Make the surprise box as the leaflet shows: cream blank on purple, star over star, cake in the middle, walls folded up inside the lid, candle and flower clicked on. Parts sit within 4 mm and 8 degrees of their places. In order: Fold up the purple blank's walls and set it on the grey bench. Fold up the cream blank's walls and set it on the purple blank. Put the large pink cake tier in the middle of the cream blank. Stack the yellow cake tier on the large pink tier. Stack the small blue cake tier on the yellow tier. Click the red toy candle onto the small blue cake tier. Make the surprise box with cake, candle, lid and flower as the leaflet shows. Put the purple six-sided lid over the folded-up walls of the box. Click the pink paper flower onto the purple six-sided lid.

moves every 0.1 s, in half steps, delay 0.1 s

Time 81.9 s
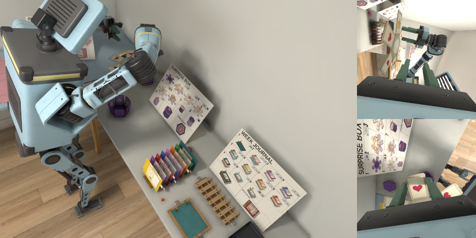C548 R485723528501600501458501409050e485660451 L445703564557497418497400502034e338720616

L500504500
L501518496
L504534492499502498500
L509556489
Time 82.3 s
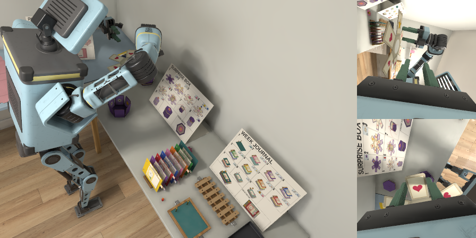C548 R485723528500600501458500409050e485661451 L445705564557496418496400502034e338721616

L513572487501500496500e506530494
L514578485
L515570480499500498500
L521546470499500498500
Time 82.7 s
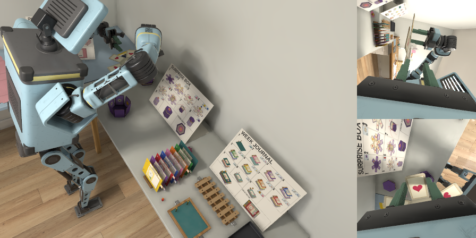C548 R485724528500600500458500409050e485661451 L448720561556495417493400502034e340728615

L527520461
L530506456
R500500500 L530498456
L525496462
